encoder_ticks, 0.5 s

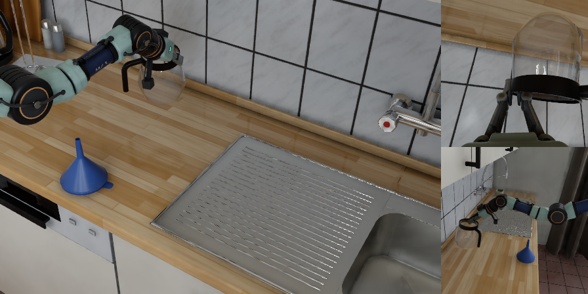R joints 6 53 47 10 -51 -23, 785 -56 182, 77 4 -64, -18 97 -14, 7. Torso joints 291. Base. Camera -257 -826 886, 68 40 -61, 53 -85 3
2121,2651,2585,2156,1471,1785,7,291,0,0,2048

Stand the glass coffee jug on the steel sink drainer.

2124,2649,2590,2165,1471,1784,0,291,0,-91,2048
